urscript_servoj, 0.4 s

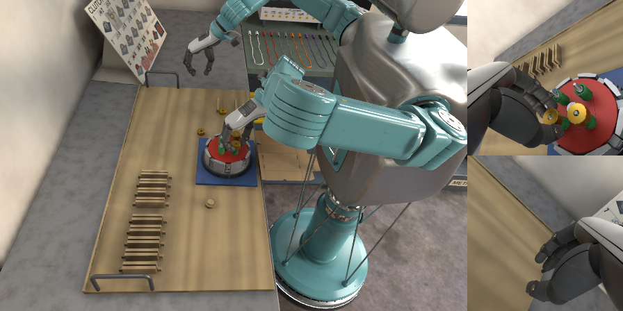R joints 113 61 -105 116 62 -64 62, 537 -270 969, 0 0 -100, 100 1 0, 26, tips 15 26 125, 24 68 125, 6 67 125. L joints 118 13 -108 122 71 -97 136, 430 61 959, 1 1 -100, -88 -47 -2, 19, tips 15 -28 125, 24 -62 126, 7 -62 126. Torso joints 261. Base. Camera 508 676 1552, -8 -69 -72, -100 4 8
servoj([1.9683, 1.0724, -1.8360, 2.0245, 1.0806, -1.1138, 1.0900]) # right
rq_move(186) # right
set_thumb([0.015, 0.026, 0.125]) # right
set_index([0.024, 0.068, 0.125]) # right
set_middle([0.006, 0.067, 0.125]) # right
servoj([2.0550, 0.2356, -1.8782, 2.1379, 1.2477, -1.6928, 2.3682]) # left
rq_move(204) # left
set_thumb([0.015, -0.028, 0.125]) # left
set_index([0.024, -0.062, 0.126]) # left
set_middle([0.007, -0.062, 0.126]) # left
set_torso([0.261])
set_base([0.000, 0.000, 0.0000])

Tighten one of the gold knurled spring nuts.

rq_move(185) # right
set_thumb([0.014, 0.027, 0.125]) # right
set_middle([0.006, 0.068, 0.125]) # right
servoj([2.0552, 0.2399, -1.8798, 2.1431, 1.2407, -1.6859, 2.3579]) # left
rq_move(253) # left
set_thumb([0.019, -0.062, 0.111]) # left
set_index([0.021, -0.046, 0.119]) # left
set_middle([0.005, -0.047, 0.118]) # left
set_base([0.000, 0.000, -0.0003])
